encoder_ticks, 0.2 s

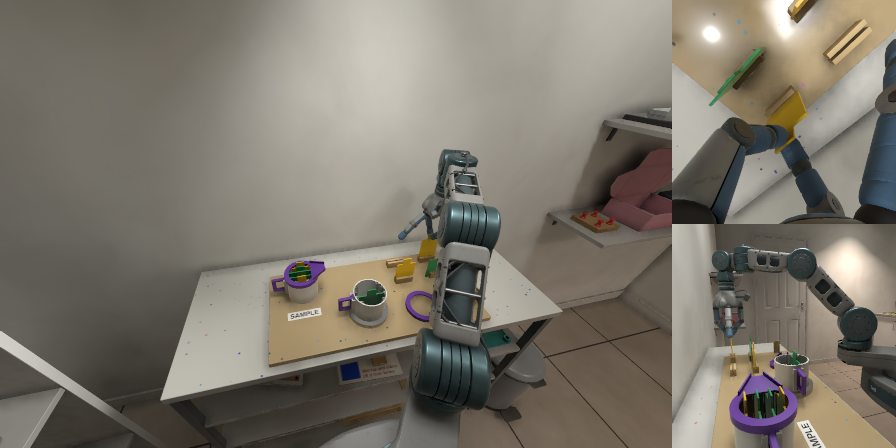R joints 39 -10 36 56 -4 88 -25, 604 -327 1003, 0 0 -100, 100 -1 0, 0, tips 0 -8 156, 116 0 145, 0 8 157, -117 0 145. Torso joints 534. Camera 26 144 1522, 79 -17 -58, -21 -98 0
2491,1933,2457,2682,2005,3052,1767,0,0,-8,156,116,0,145,0,8,157,-117,0,145,534

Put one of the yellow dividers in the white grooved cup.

2523,1869,2442,2625,2077,3125,1729,0,0,5,149,109,0,150,0,-12,143,-110,0,150,534
